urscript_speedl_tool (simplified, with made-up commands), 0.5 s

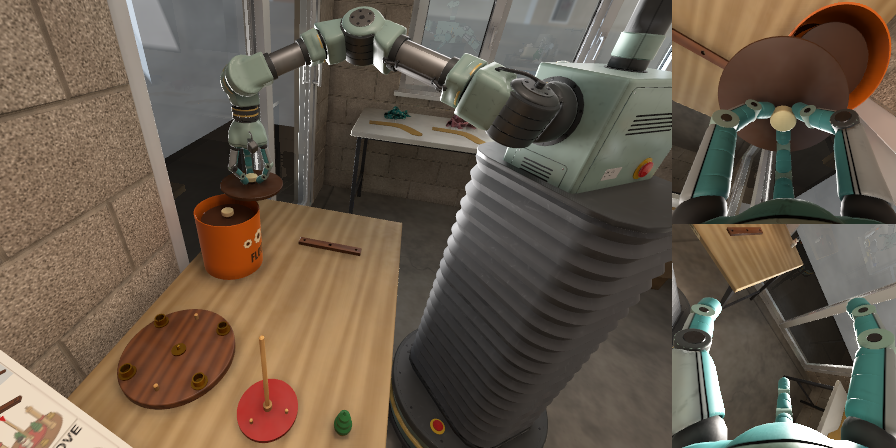R 512 264 1079, -82 57 -4, -25 -29 92, 142, tips 0 -82 147, 71 41 147, -71 41 147. L -192 384 757, 1 100 0, -64 0 -77, 23, tips 0 19 145, 17 -11 146, -16 -10 146. Base. Camera 1366, 4 56 83, 100 -7 0

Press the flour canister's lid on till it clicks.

right: speedl(in_tool([0.001, 0.000, 0.001, 0.00, 0.00, 0.00]), a=5)
right: rq_move(0)
right: set_thumb([0.000, 0.000, 0.000])
right: set_index([0.000, 0.000, 0.000])
right: set_middle([0.000, 0.000, 0.000])
left: speedl(in_tool([-0.036, 0.091, 0.009, 0.00, 0.00, 0.00]), a=5)
left: rq_move(241)
left: set_thumb([0.000, 0.002, 0.002])
left: set_index([0.000, 0.000, 0.000])
left: set_middle([-0.002, 0.002, 0.000])
set_base([0.000, 0.000, 0.000])
